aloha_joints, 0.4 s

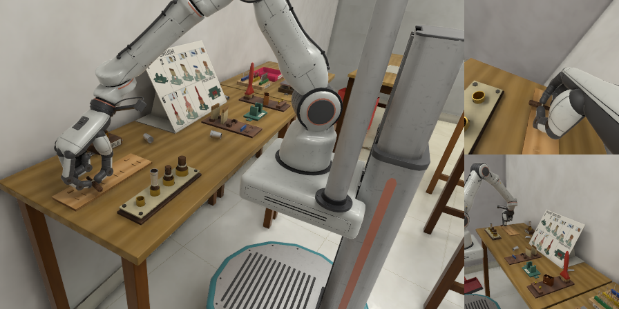R joints -27 30 104 -112 -47 102, 513 386 29, -13 3 -99, 22 98 0, 0, tips 25 50 154, 26 79 157, 9 63 94, -14 58 84, -30 58 76. Torso joints 463. Base. Camera -88 844 535, 36 -79 -49, -89 -45 8
[-0.470, 0.523, 1.811, -1.952, -0.814, 1.777, 0.00, 0.025, 0.050, 0.154, 0.026, 0.079, 0.157, 0.009, 0.063, 0.094, -0.014, 0.058, 0.084, -0.030, 0.058, 0.076, 0.463, 0.000, 0.000, 0.000]

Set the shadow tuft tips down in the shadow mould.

[-0.668, 0.318, 2.063, -1.963, -0.289, 1.580, 0.00, 0.025, 0.056, 0.152, 0.027, 0.075, 0.154, 0.009, 0.064, 0.090, -0.015, 0.059, 0.081, -0.030, 0.059, 0.073, 0.463, 0.000, 0.000, 0.000]
